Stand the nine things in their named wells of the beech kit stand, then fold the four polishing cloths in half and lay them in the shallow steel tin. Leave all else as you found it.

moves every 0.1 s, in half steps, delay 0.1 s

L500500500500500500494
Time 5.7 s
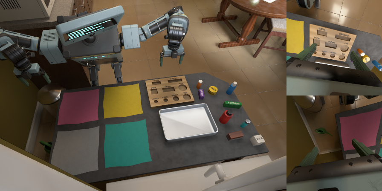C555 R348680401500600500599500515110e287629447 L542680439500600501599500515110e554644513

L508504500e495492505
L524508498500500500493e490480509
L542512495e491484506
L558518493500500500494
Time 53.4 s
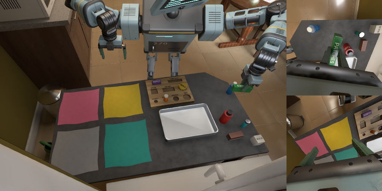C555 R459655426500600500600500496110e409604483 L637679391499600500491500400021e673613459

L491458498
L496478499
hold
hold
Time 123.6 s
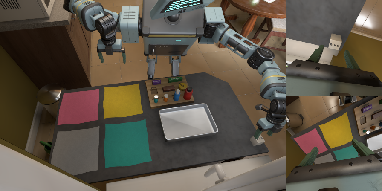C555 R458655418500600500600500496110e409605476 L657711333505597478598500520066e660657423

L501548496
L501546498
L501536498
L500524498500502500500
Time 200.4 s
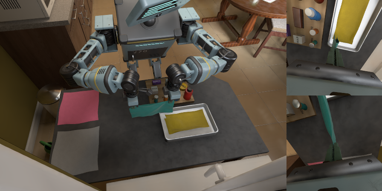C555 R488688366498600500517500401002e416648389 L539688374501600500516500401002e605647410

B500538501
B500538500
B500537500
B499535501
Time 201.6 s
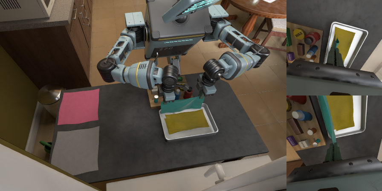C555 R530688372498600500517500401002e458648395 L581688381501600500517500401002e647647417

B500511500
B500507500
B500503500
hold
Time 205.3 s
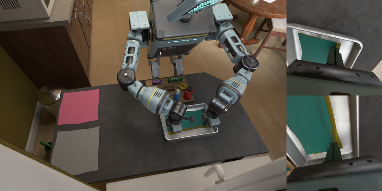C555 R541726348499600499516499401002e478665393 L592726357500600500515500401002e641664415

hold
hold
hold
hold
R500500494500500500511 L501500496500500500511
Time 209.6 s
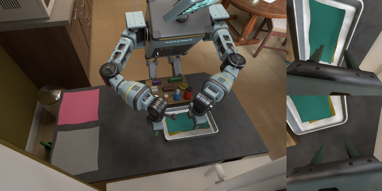C555 R514709344498600499516500401064e457656395 L567708352501600501515500401064e617655409

B500476500
B500474501
B500472501
B501470500
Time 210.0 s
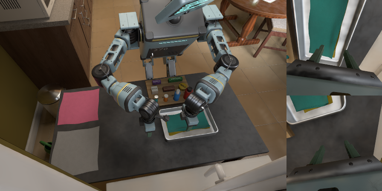C555 R504709342498600499516500401064e447656393 L557708350501600501515500401064e607655408

B501468500
B501466500
B500464500
B500463500
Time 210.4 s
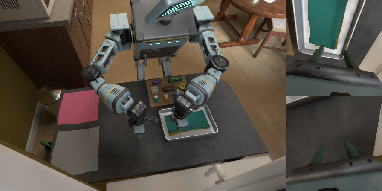C555 R491709339498600499516500401064e433656391 L544708347501600501515500401064e593655405

B501462501
B501462501
B501461500
L500500500 B500460500
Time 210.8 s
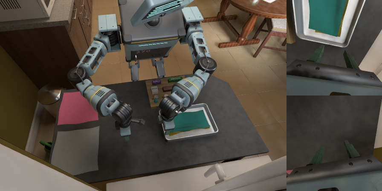C555 R475709337498600499516500401064e417656388 L528708344501600501516500401064e577655403

B500460500
B501460501
B501461500
B501461500
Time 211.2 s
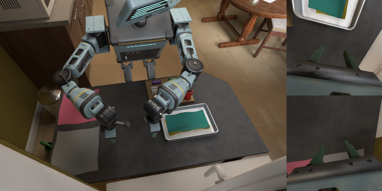C555 R458709334498600499516500401064e400656385 L510708342501600501516500401064e560655400

B500462500
B500463501
B501464501
B501465500
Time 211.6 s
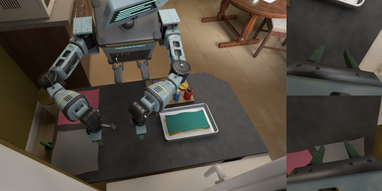C555 R442709331498600499516500401064e384656382 L494708339501600501516500401064e544655397

B501467500
B500469500
B500471500
B500473500
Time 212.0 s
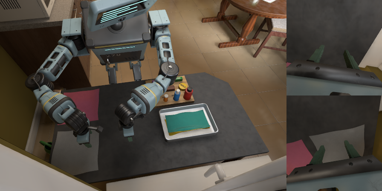C555 R427709328498600499516500401064e370656379 L480708336501600501516500401064e530655394

B501475501
B501477501
B500480500
B500483500
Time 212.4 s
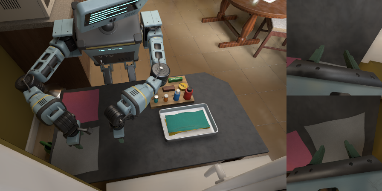C555 R417709326498600499516500401064e359656377 L469708334501600501516500401064e519655392

B500486500
B500488500
B500491500
B500494500
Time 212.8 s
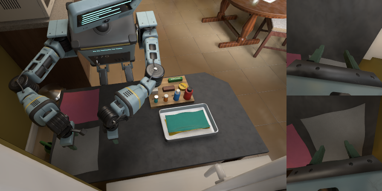C555 R410709325498600499516500401064e353656376 L463708333501600501516500401064e513655391

hold
hold
B500499500
B500498500
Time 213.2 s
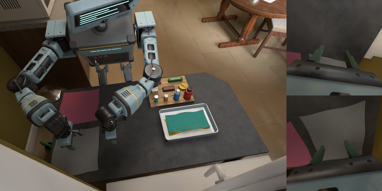C555 R409709325498600499516500401064e351656376 L462708333501600501516500401064e511655391

B500497500
B500496500
B500495500
B500494500
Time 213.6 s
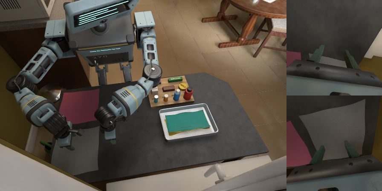C555 R408709325498600499516500401064e350656376 L460708333501600501516500401064e510655391

B501493500
B501493500
B500492500
B500492500
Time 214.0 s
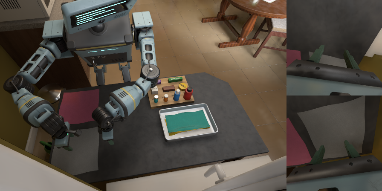C555 R405709324498600499516500401064e347656375 L458708332501600501516500401064e507655390

B500491500
B500490500
B500490500
B500490500
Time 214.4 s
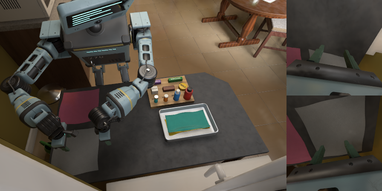C555 R401709323498600499516500401064e343656374 L454708331501600501516500401064e503655390

B500490500
B500489501
B500489500
B500489500
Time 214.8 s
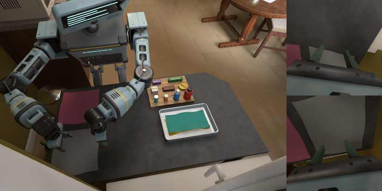C555 R397709323498600499516500401064e339656374 L450708331501600501516500401064e499655389

B500489500
B501490500
B501490500
B500490500
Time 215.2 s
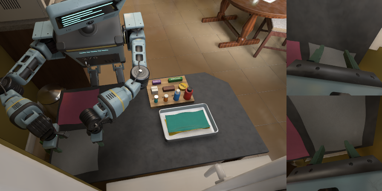C555 R392709322498600499516500401064e334656373 L445708330501600501516500401064e494655388

B500490500
B500491500
B500491500
B500492500
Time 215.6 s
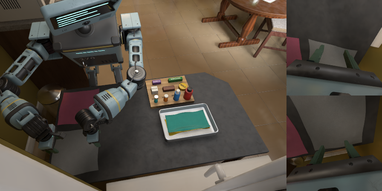C555 R388709321498600499516500401064e330656372 L441708329501600501516500401064e490655387

B500493500
B500493500
B500494500
B500495500
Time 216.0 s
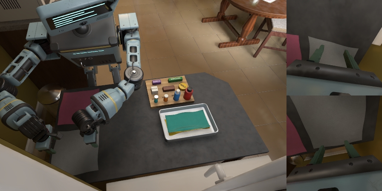C555 R385709320498600499516500401064e327656371 L438708329501600501516500401064e487655387

B500496500
B500497501
B500498500
hold
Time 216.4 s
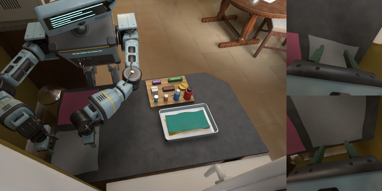C555 R383709320498600499516500401064e325656371 L436708328501600501516500401064e485655387

hold
hold
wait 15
R498508499 L496508499
R493518498 L493518498
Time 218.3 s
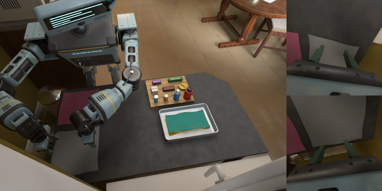C555 R383709320498600499516500401064e325656371 L435708328501600501516500401064e485655387

R489532497 L486532495
R486540495 L482542494
R484546496 L482546494
R487546497 L484546494498502500500
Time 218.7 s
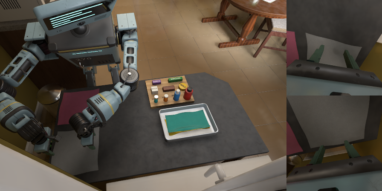C555 R381715319498600499516500401064e324659372 L433714327501600501516501401064e481658387

R489548499 L489546497
R495544497 L493546498
R498536499 L498538499
R500526500 L500528500
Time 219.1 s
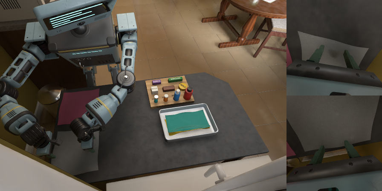C555 R379725319498600499516500401064e324664373 L430724326501600500515500401064e477663387

R500516502 L500516500
R500512500 L500512500
R500508500 L500508500
R500506500 L500506500
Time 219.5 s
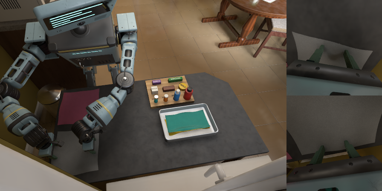C555 R379729319498600499516500401064e324666373 L430729326501600500515500401064e476666388

hold
hold
R500504500500500498494 L500504500500500500494
hold
R500504500500500500500 L500504498500500500497
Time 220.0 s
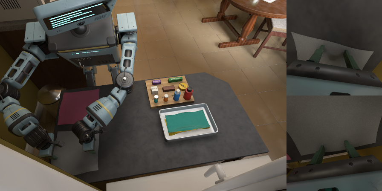C555 R379729319498600499516499401062e324666373 L430729327501600501515500401058e475666388

hold
R501504498500500500494 L501504496498500500494
hold
R500504498500500500497 L501504498
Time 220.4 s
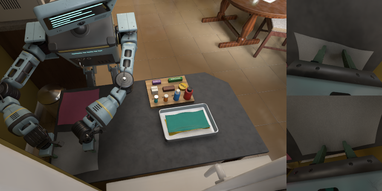C555 R379730319498600499516500401052e324666373 L430730327501600501515501401050e475666388

hold
R500504500500500500494 L501504498500500498494
hold
L501504498498500500500
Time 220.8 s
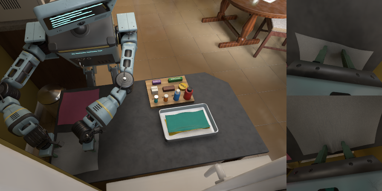C555 R379730319498600499516500401044e324666373 L430730327501600501515501401045e475666388

hold
R500504500500500500494 L501504498498500500494
hold
R500504498500500500497 L501504496500500500497
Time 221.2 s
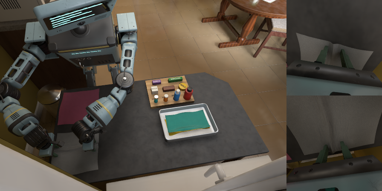C555 R379730319498600499516500401039e324666373 L430729327501600500515500401039e475666388

hold
R500504498500500500495 L501504498498500500494
hold
hold
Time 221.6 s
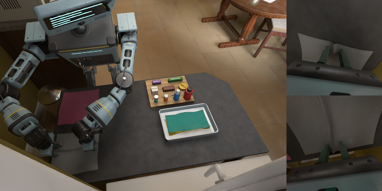C555 R379730319498600499516500401032e324666373 L430730327501600501515500401031e475666388

L501504498
R500504500500500500494 L501504498500500498494
hold
R500504500500500500497 L501504498500500500497
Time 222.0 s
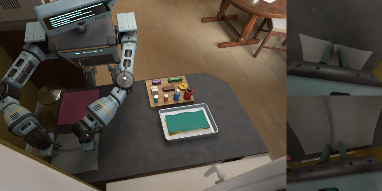C555 R379730319498600499516500401026e324666373 L430730327501600500515500401026e475666388

hold
R500504498500500500494 L501504498498500500495
hold
hold
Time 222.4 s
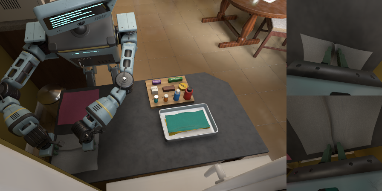C555 R379730319498600499516500401018e324666373 L430730327501600500515500401019e475666388

hold
R500504500500500500494 L501504498500500500494
hold
R500504498500500500495 L501504498500500500495
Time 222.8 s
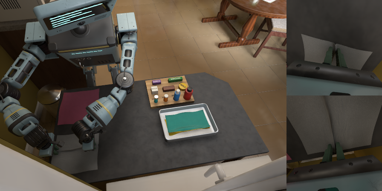C555 R379729319498600499516500401013e324666373 L430730327501600500515500401013e475666388

hold
R500504498500500500497 L501504498500500500497
hold
hold
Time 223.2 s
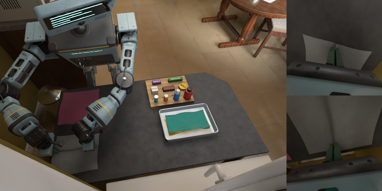C555 R379730319498600500516500401003e324666373 L430730327501600500515500401002e475666388

hold
R499504496500500498497 L502504500500500500497
hold
hold
R500504498498500500504 L502504500500500498504
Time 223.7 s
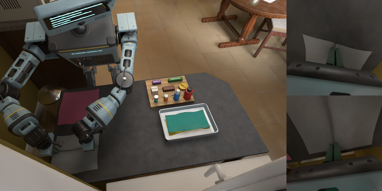C555 R379730319499600500516500401002e324666373 L430730327501600500515500401002e475666388

hold
L502504500500500500500
hold
hold
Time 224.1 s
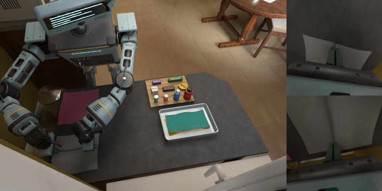C555 R379730319498600499516499401003e324666373 L430730327501600500515500401002e475666388

R500494498 L502494500
R500482498 L502482500
R500466498 L502466500
R500456500 L500454500e511472495
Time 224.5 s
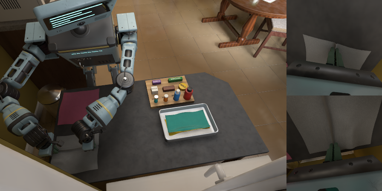C555 R379728319499600499517499401003e324665373 L430728326501600500515500401002e476665388

R500450500 L500450502e511468495
R500448500 L500448502
R502448500502500501500 L500448502
R502448501 L500448502
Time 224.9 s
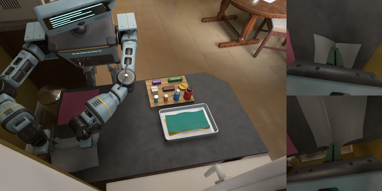C555 R379717319499600499516499401003e323661373 L430717327501600500515500401002e478659387

R502448501 L500446500
R500446500 L500446502
R503448503 L503448505500498500500
R506450509 L504450509
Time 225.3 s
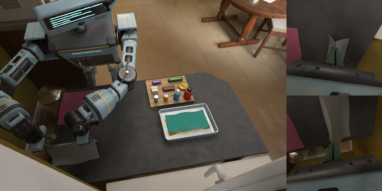C555 R379706319498600500516500401003e323656372 L430706327501600500515500401002e479654386

R511456518 L511456518
R515462527 L515460527e540478502
R520472536 L520470536
R523478542 L523478542
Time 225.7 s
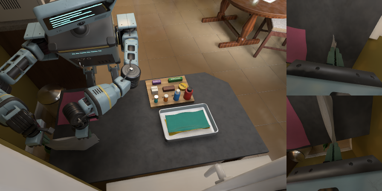C555 R381696323498600499516500401003e323652372 L433696331501600500516499401002e485649386

R523480544 L524484546
R523482544 L524484546
R523482544e498488500 L524484546
R523484544 L524484546
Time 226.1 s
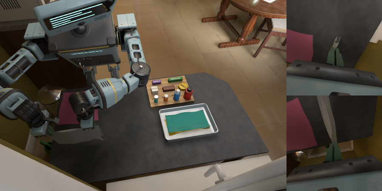C555 R386692332498600499516500401003e322650372 L438691340501600499516499401002e497648388

R523484544 L523484544502500501500
R525482543 L523484544
R525484541 L523484544
R522486540 L521484540e534488514
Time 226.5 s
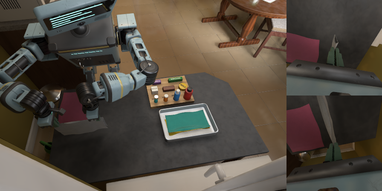C555 R392688341498600499516499401003e322648372 L443688349501600500516500401002e506648391

R516488531 L516488531e528482512
R512490522e504484499 L512492522e521484509
R507496511e502484500 L505496511
R503498503 L501498504
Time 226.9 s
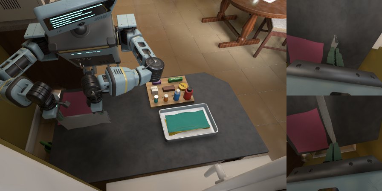C555 R395686348498600499516500401003e324646371 L447685356501600500516500401002e512646393

hold
hold
hold
hold
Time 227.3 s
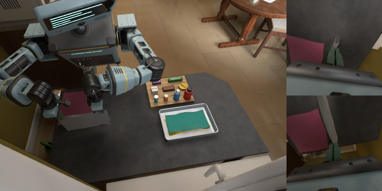C555 R396686349498600499516500401003e324645371 L447685357501600500516500401002e513645393

B500501500
B500503500
B500506500
B500508500
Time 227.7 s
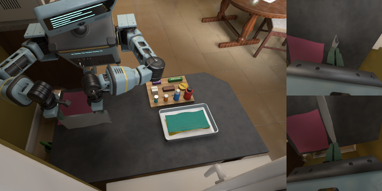C555 R396686349498600499516500401003e324645371 L447685357501600500516500401002e513645394

B500511500
B500513500
B499515500
B499517500
